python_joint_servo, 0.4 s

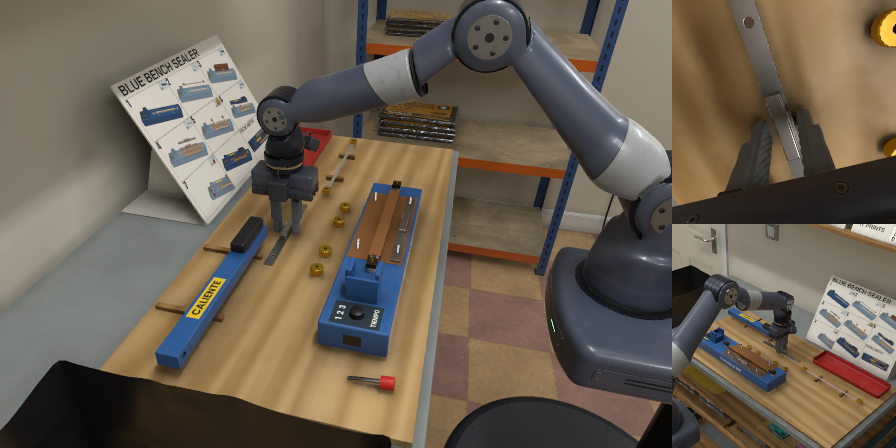R joints -1 58 53 0 69 -90, 657 7 888, 0 0 -100, -100 -1 0, 24. Torso joints 488. Base. Camera 380 759 1408, 20 -82 -54, -97 -25 2
arm.servo_j([-0.011, 1.016, 0.920, 0.002, 1.207, -1.570])
arm.gripper.move(0.024)
torso.move(0.488)
base.move(0.000, 0.000, 0.000)

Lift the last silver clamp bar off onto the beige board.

arm.servo_j([-0.010, 0.902, 0.932, 0.002, 1.308, -1.571])
